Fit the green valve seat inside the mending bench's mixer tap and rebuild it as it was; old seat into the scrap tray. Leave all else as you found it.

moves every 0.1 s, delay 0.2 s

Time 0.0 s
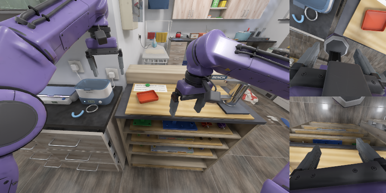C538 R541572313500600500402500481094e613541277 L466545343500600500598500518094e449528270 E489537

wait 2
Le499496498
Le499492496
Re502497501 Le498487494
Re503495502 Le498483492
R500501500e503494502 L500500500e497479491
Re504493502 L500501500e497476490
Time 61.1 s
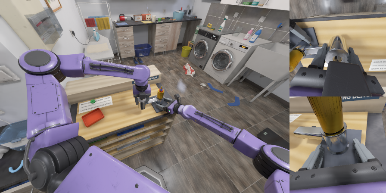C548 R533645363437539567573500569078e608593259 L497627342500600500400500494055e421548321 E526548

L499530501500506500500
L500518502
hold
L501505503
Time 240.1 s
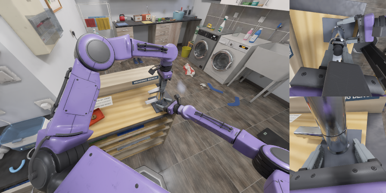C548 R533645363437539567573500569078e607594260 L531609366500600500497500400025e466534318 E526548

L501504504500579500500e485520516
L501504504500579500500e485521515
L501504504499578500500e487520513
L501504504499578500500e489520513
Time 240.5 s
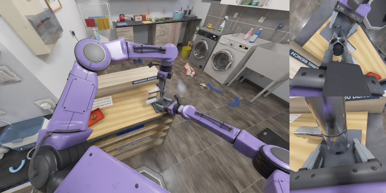C548 R533645363437539567573500569078e607594260 L531608366500600500431500428025e462540322 E526548

L501504504499578500500e490520512
L501504504499578500500e490521511
L501504504499578500500
L501504504499578499500
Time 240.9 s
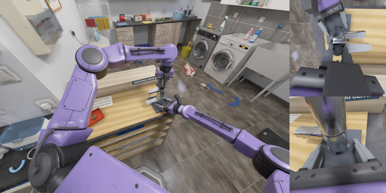C548 R533645363437539567573500569078e607594260 L531608366499600500400499502025e459546326 E526548

L501504504499579499500
L501504504499578499500e494522509
L501504504499578500500e495523508
L501504504499573500500
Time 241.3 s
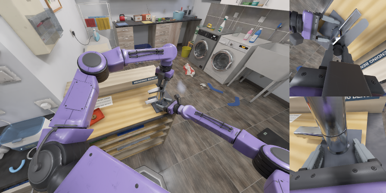C548 R533645363437539567573500569078e607594260 L531608366500600500434500576025e457551328 E526548

L501504504499554500500
hold
hold
hold
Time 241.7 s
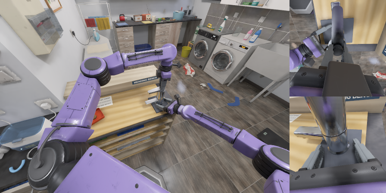C548 R533645363437539567573500569078e607594260 L531608366500600500493500600025e456557330 E526548

L501504504500502500500
hold
hold
L501503504
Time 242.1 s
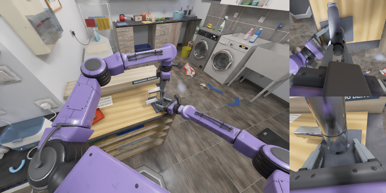C548 R533645363437539567573500569078e607594260 L531608366500600500497500600025e456557330 E526548

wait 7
L501502504500496500510
L501503504500478500500
L501503504500457500500
L501502503500439500500
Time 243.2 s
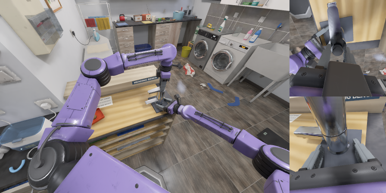C548 R533645363437539567573500569078e607594259 L531608366500600500492500600035e456556330 E526548

L501501503500429500500e503483494
L501501503500425500500
L501502503500423500500
L501502504500423500500
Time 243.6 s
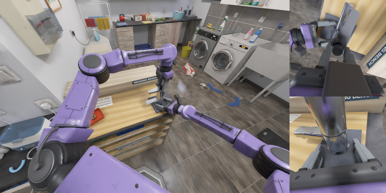C548 R533645363437539567573500569078e607594260 L531609366500600500430500571035e457551328 E526548

L501502504500423500500e507481491
L500501504500423500500e508482491
L500501504500422500500e508482490
L500502503500422501500e510481488
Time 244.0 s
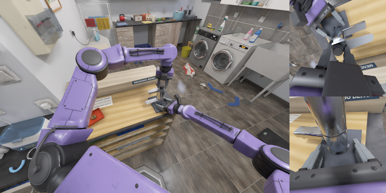C548 R533645363437539567573500569078e607594260 L531609366500600500400500496035e459545325 E526548

L501502503500422501500
L501502503500423501500
L501501504500423500500
L500502504500423500500e513484486
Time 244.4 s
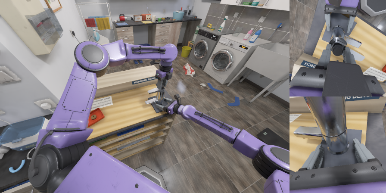C548 R533645363437539567573500569078e607594260 L531609366500600500444500417035e462539322 E526548

L500502504500423500500e513485486
L501502503500423500500e515486486
L501502503500422500500
L501502503500422500500
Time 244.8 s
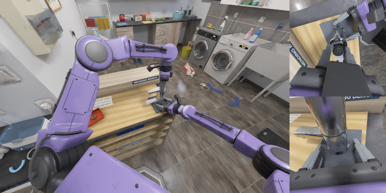C548 R533645363437539567573500569078e607594259 L531609366500600500513500401035e467534317 E526548

L501502503500422500500
L500501504500423500500
L500502504500423500500
L501501504500423500500e519494484
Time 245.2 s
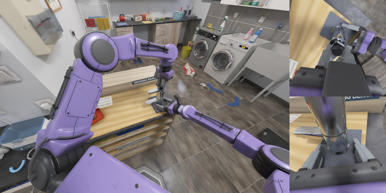C548 R533646363437539567573500569078e607594260 L531609366500600500588500452035e472530312 E526548

L501502504500423500500e519496485
L501502504500423500500e519498485
L501502504500423500500e520498485
L501502503500423500500e520499485
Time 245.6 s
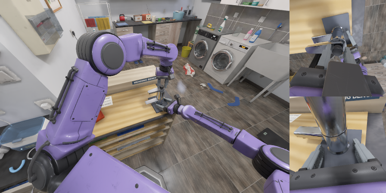C548 R533645363437539567573500569078e607594260 L531608366500600500594500533035e478528307 E526548

L501502503500423500500
L501502503500424500500
L500502503500429500500
L501502504500448500500
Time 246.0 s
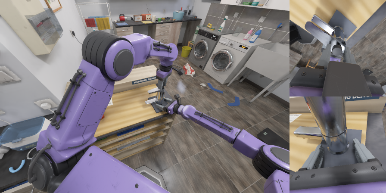C548 R533645363437539567573500569078e607594260 L531608366500600500549500587035e485528302 E526548

hold
hold
hold
hold
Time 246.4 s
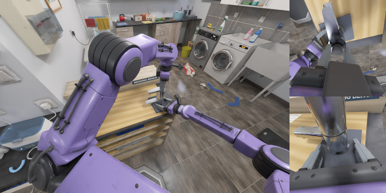C548 R533645363437539567573500569078e607594260 L531608366500600500506500600035e488528299 E526548

hold
L500502503499521500485
L500502503499543500500
L500503503499563500500
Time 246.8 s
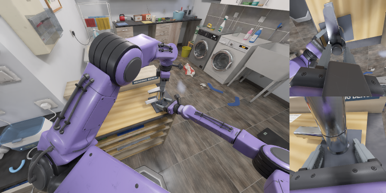C548 R533645363437539567573500569078e607594260 L531608366500600500509500600026e488528300 E526548

L500503503499572500500
L500503504499575500500
L500503504499577501500
L500503504499577501500
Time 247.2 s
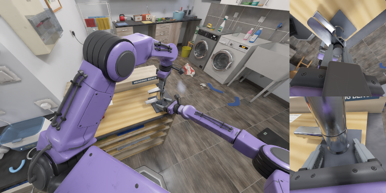C548 R533645363437539567573500569078e607594260 L531608366500600500571500570026e483527303 E526548

L500503504499577501500
L500503504499577501500e478506519
L500503504499578501500
L500503504499578501500
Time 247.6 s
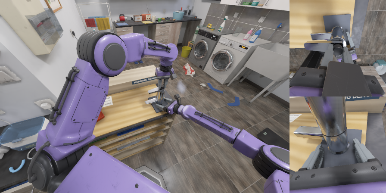C548 R533645363437539567573500569078e607594260 L531608365500600500600500495026e477528308 E526548

L500503505499578501500
L500503505500577501500
L500503505500575501500
L501503505500562500500
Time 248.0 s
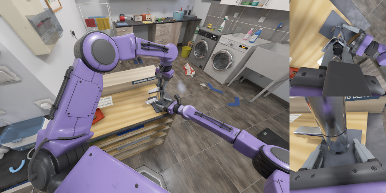C548 R533645363437539567573500569078e607594260 L531608365500600499563499422026e470531314 E526548

L501503505500547500500
L501503505500534500500
L501503504501528500500
L501503504501526500500e493506506
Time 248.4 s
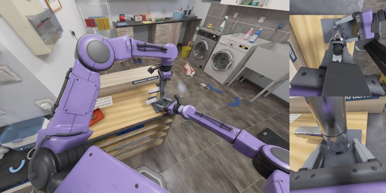C548 R533645363437539567573500569078e607594260 L531608365500600499509499400026e467534317 E526548

L501503504501528500500
L501503505500541500500
L501504505500556500500
L501504504500568500500
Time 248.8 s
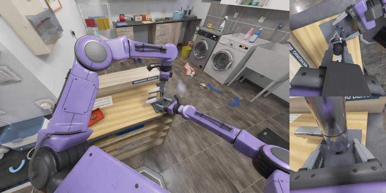C548 R533645363437539567573500569078e607594260 L531608365500600499477499403026e464536319 E526548

L501504504500572500500
L501504504500561500500e489515511
L501504504500547500500
L501504504500534499500
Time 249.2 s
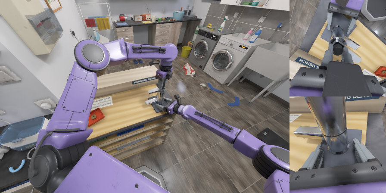C548 R533645363437539567573500569078e607594260 L531608366499600500419499442026e461540323 E526548

L502504504500528499500
L502504504499526500500
L502504504499529500500
L502504504499541500500
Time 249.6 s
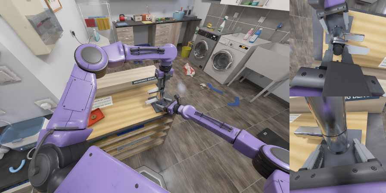C548 R533645363437539567573500569078e607594260 L531608366500600500403500477026e459543325 E526548

L502504503500556499500
L502504503500568499500e491518509
L501504503499575499500e491522510
L501504503499577500500e493523510
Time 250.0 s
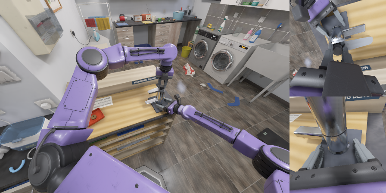C548 R533645363437539567573500569078e607594260 L531608366499600500403500525026e458547326 E526548

L501504503499577500500e494522509
L501504503499575500500e496521508
L501504503499570500500
L501504503499551500500
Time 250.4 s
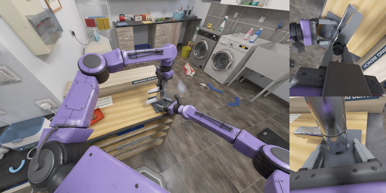C548 R533645363437539567573500569078e607594260 L531608366500600501452499588026e456553329 E526548

L501504503499530500500
hold
hold
hold
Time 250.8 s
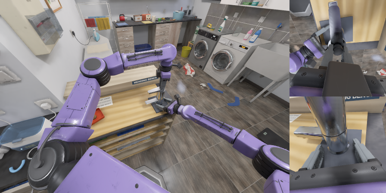C548 R533645363437539567573500569078e607594260 L531608366500600501495499600026e455557330 E526548

hold
L501504503499478500510
L501503503499456500500
L501503503499436500500e503485495
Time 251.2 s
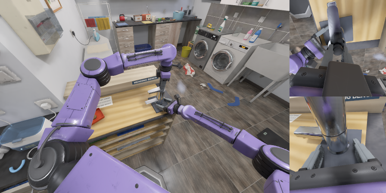C548 R533645363437539567573500569078e607594260 L531608366500600500493500600026e455556330 E526548

L501501503500428500500
L501501503500424501500
L501501503500423501500
L501501504500423500500e506481491
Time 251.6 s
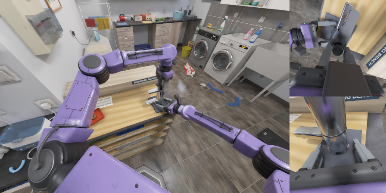C548 R533645363437539567573500569078e607594260 L531609366500600500422500563036e456551328 E526548

L501502503500423500500e506482491
L500502503500423500500
L500502503500422500500
L500502504500422501500
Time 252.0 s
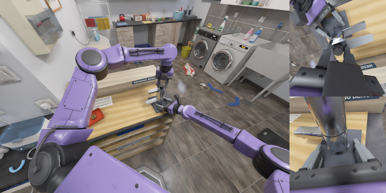C548 R533645363437539567573500569078e607594259 L531608365500600500401500485036e459545325 E526548

L501502504500422501500e511482488
L501502504500423500500e512483488
L501502503500423500500e512484487
L500502503500423500500
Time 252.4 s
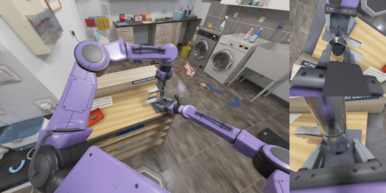C548 R533645363437539567573500569078e607594260 L531609366500600500436500423036e462539322 E526548

L500502503500423500500
L501502504500423500500
L501501504500423500500e517487485
L501501504500422500500e517488485
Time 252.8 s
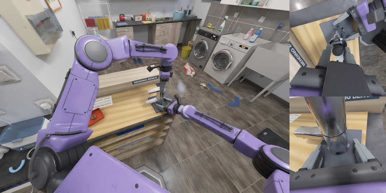C548 R533645363437539567573500569078e607594260 L531609365500600500524500403036e467533317 E526548

L500502504500422500500
L500502504500422500500
L501502503500423500500
L501501503500423500500
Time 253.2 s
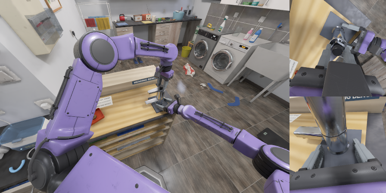C548 R533645363437539567573500569078e607594260 L531609366500600500588500453036e472530312 E526548

L501502503500423500500
L501502504500423500500
L501502504500423500500
L501502504500423500500
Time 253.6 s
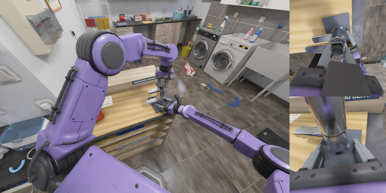C548 R533645363437539567573500569078e607594260 L531609365500600500597500524036e479528306 E526548

L501502503500423500500e517500487
L501502503500424500500
L501502503500429500500
L500502504500449500500
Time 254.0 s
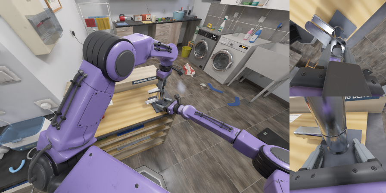C548 R533645363437539567573500569078e607594260 L531609366500600500539500592036e485528302 E526548

L501502504500470500500
hold
hold
hold
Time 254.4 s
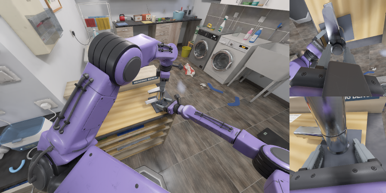C548 R533645363437539567573500569078e607594260 L531608366500600500505500600036e488528299 E526548

hold
L500502503499522500485
L500502503499544500500
L500503503499564500500
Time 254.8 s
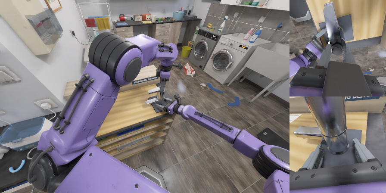C548 R533645363437539567573500569078e607594260 L531608366500600500513500599025e488528300 E526548

L500503503499573500500
L500503503499576500495
L500503504499577500500
L500503504499577501500
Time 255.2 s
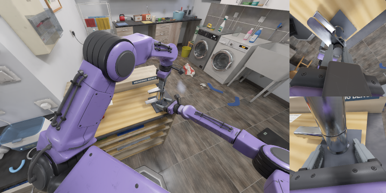C548 R533645363437539567573500569078e607594260 L531608366500600500571500570025e483527303 E526548

L500503504499577501500
L500503504499578501500
L500503504499578501500e478508519
L500503504499578501500
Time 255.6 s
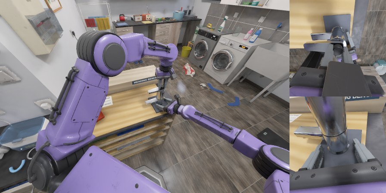C548 R533645363437539567573500569078e607594260 L531608365500600500600500495025e477528308 E526548

L500503504499577501500
L500503504499577500500
L501503504499577500500
L501503504499577500500
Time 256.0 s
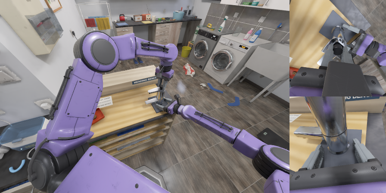C548 R533645363437539567573500569078e607594260 L531608365500600500555499416025e470531314 E526548

L501503504500578500500
L501503504500577500500e484516516
L501503504500578500500e484518516
L501504504500577500500e485519516
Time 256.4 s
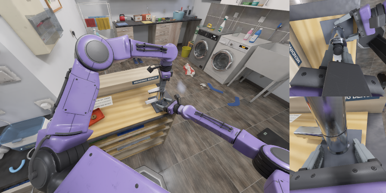C548 R533645363437539567573500569078e607594260 L531608365500600500485500401025e465535319 E526548

L501504504499577500500e487520515
L501504504499577500500e488519513
L501504503499578500500e489520512
L501504503499578500500e490520511
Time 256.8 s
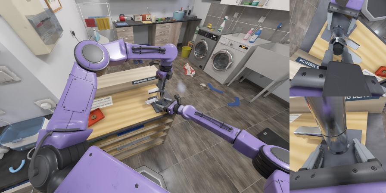C548 R533645363437539567573500569078e607594260 L531609366500600500417500445025e461541323 E526548

L501504503499578499500e491520511
L501504503499577499500e492520510
L501504503499577500500e493521510
L501504503499577500500
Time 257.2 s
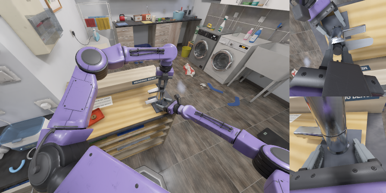C548 R533645363437539567573500569078e607594260 L531608366500600500403500525025e458547327 E526548

L501504503499577500500
L501504503499576500500
L501504503499572500500
L501504503499553500500e498516505
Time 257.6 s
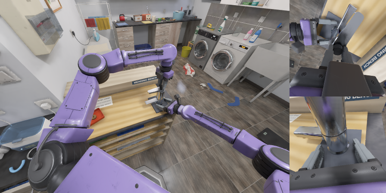C548 R533646363437539567573500569078e607594260 L531609366500600500453500588025e456553329 E526548

hold
hold
hold
hold
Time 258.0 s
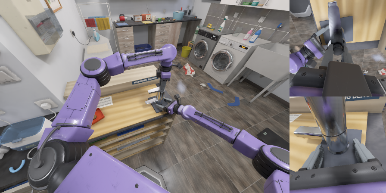C548 R533646363437539567573500569078e607594260 L531609366500600500496500600025e455557330 E526548

hold
L500504503499478500510
L500504503499456500500
L501503503499436500500
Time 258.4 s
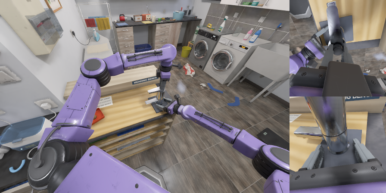C548 R533646363437539567573500569078e607594260 L531609366500600500494500600030e455557330 E526548

L501501503500428501500e505481493
L501501503500424501500
L501501503500423501500
L501502504500423500500
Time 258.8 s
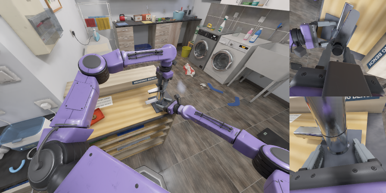C548 R533645363437539567573500569078e607594260 L531609366500600500423500564035e456551328 E526548

L501502504500423500500e506482491
L500502504500423500500
L500502503500422500500
L501502503500422500500
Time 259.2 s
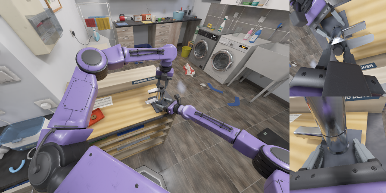C548 R533645363437539567573500569078e607594260 L531609366500600500400500497035e459545326 E526548

L501502503500422501500
L501501503500423501500e512483488
L501501504500423501500
L500501504500423500500
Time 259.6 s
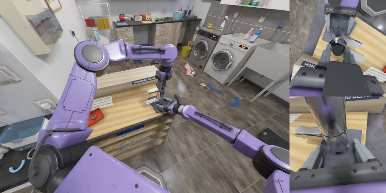C548 R533645363437539567573500569078e607594260 L531609365500600500444500417035e462539321 E526548

L500502504500422500500
L500502503500422500500
L501502503500423500500
L501502504500423500500e517489484
